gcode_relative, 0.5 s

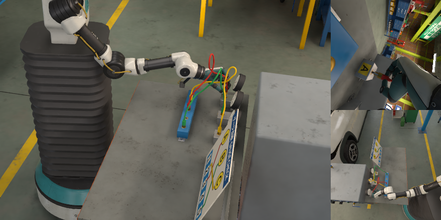R 710 -222 80, 73 -54 -41, 59 81 -3, 3, tips 18 33 106, 18 56 109, 6 46 63, -10 43 55, -22 43 50. Base. Camera 412 -1885 1214, 1 80 -60, 100 1 3

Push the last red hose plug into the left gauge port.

G91 G1 X-0.6 Y0.2 Z-2.3 A6.0 B7.9 C0.4 S0.0
M100 (thumb) -0.5 3.0 -1.0
M100 (index) 0.0 -2.8 -2.0
M100 (little) 0.6 -1.0 1.1
